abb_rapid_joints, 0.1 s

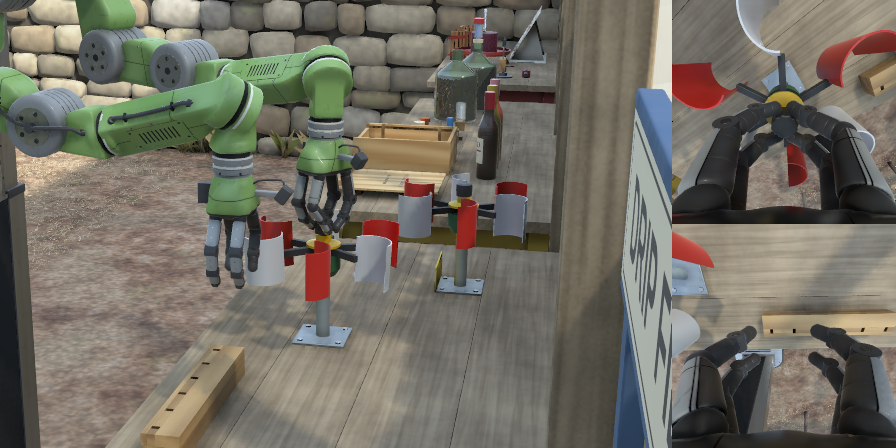R joints 6 -28 82 51 131 133 -145, 463 -236 190, 0 0 -100, 2 -100 0, 60, tips 18 -38 147, 18 38 147, -18 38 147, -18 -38 147. L joints -23 11 64 25 136 125 -145, 551 -3 205, -1 0 -100, -56 -83 1, 4, tips 20 10 144, 18 -11 145, -18 -7 144, -18 10 145. Torso joints 828. Base. Camera 929 -1780 718, -19 94 -27, 98 20 1
T_ROB_R: MoveAbsJ [5.6,-28.2,82.2,51.2,131.0,132.8,-145.5], vmax, fine, tool0;
T_ROB_R: g_MoveTo 59.5;
T_ROB_R: Set_thumb [18.4,-37.9,146.7];
T_ROB_R: Set_index [18.4,37.6,146.8];
T_ROB_R: Set_middle [-18.4,37.8,146.8];
T_ROB_R: Set_ring [-18.4,-37.9,146.7];
T_ROB_L: MoveAbsJ [-23.1,11.4,63.5,24.9,136.4,124.9,-145.0], vmax, fine, tool0;
T_ROB_L: g_MoveTo 4.1;
T_ROB_L: Set_thumb [19.7,9.5,144.5];
T_ROB_L: Set_index [18.4,-10.6,145.4];
T_ROB_L: Set_middle [-18.4,-7.4,144.5];
T_ROB_L: Set_ring [-18.4,9.9,144.9];
Set_torso [828.4];
Set_base [0.0,0.0,0.0];

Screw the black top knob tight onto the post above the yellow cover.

T_ROB_R: g_MoveTo 60.1;
T_ROB_R: Set_thumb [18.4,-38.1,146.7];
T_ROB_R: Set_index [18.4,38.5,146.7];
T_ROB_R: Set_middle [-18.4,37.5,146.7];
T_ROB_R: Set_ring [-18.4,-38.3,146.7];
T_ROB_L: MoveAbsJ [-23.1,11.7,62.0,26.7,135.9,126.0,-135.1], vmax, fine, tool0;
T_ROB_L: g_MoveTo 25.1;
T_ROB_L: Set_thumb [17.7,21.5,146.5];
T_ROB_L: Set_index [18.4,-20.6,146.4];
T_ROB_L: Set_middle [-18.4,-22.4,146.5];
T_ROB_L: Set_ring [-18.4,20.9,146.9];
Set_base [-0.1,-0.2,0.0];
